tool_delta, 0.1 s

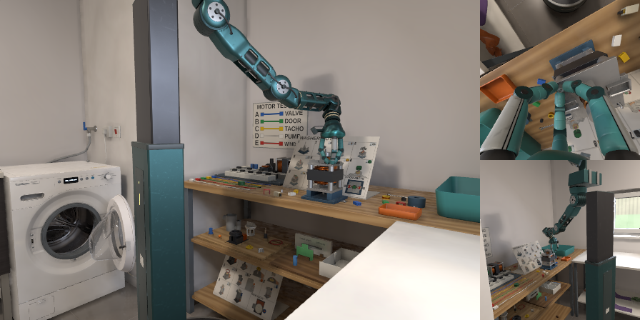R 370 123 1202, 0 100 0, 12 0 99, 9, tips 0 -13 153, 12 7 153, -10 6 152. Base. Camera 296, 0 10 99, 100 0 0

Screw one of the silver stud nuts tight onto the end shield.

R501501500500500500507t500496499i505503500m495503500 B500500500
